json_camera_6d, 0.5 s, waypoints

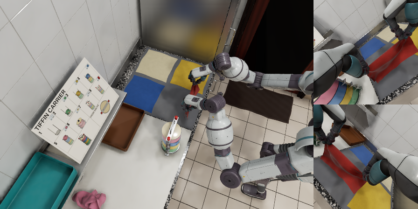R 249 -142 1654, -12 47 87, -99 -11 -8, 0, tips 19 49 151, 26 60 154, 5 60 153. L 196 23 1557, -13 46 88, 85 51 -14, 0, tips 19 -52 153, 28 -62 155, 5 -63 155. Base. Camera 1519, 0 -51 -86
{"right": {"position": [0.249, -0.142, 1.654], "rotation": [-0.055, 0.875, -0.481, -0.991, -0.108, -0.082], "gripper": 0.000, "thumb": [0.019, 0.049, 0.151], "index": [0.026, 0.060, 0.154], "middle": [0.005, 0.060, 0.153]}, "left": {"position": [0.196, 0.023, 1.557], "rotation": [0.512, -0.730, 0.453, 0.850, 0.508, -0.140], "gripper": 0.000, "thumb": [0.019, -0.052, 0.153], "index": [0.028, -0.062, 0.155], "middle": [0.005, -0.063, 0.155]}, "base": [0.000, 0.000, 0.000]}

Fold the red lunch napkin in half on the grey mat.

{"right": {"position": [0.236, -0.133, 1.684], "rotation": [-0.079, 0.875, -0.477, -0.988, -0.131, -0.077], "gripper": 0.001, "thumb": [0.024, 0.066, 0.145], "index": [0.028, 0.045, 0.148], "middle": [0.006, 0.054, 0.150]}, "left": {"position": [0.179, 0.032, 1.588], "rotation": [0.534, -0.713, 0.454, 0.834, 0.531, -0.147], "gripper": 0.000, "thumb": [0.024, -0.076, 0.143], "index": [0.029, -0.046, 0.148], "middle": [0.007, -0.053, 0.150]}, "base": [0.000, 0.000, 0.000]}
